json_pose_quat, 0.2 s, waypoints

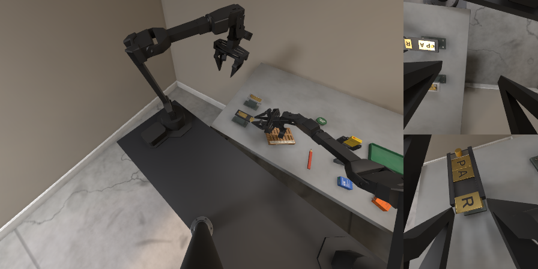R 361 127 75, -11 76 -64, 99 14 0, 39. L 319 342 296, -3 0 -100, 3 100 0, 66. Camera -159 45 689, 36 34 -87, 68 -73 0
{"right": {"position": [0.361, 0.127, 0.075], "rotation": [0.322, -0.595, -0.682, -0.278], "gripper": 0.039}, "left": {"position": [0.319, 0.342, 0.296], "rotation": [0.014, -0.013, -1.000, 0.001], "gripper": 0.066}}

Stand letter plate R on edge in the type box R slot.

{"right": {"position": [0.360, 0.128, 0.073]}, "left": {"rotation": [0.016, -0.013, -1.000, 0.001]}}
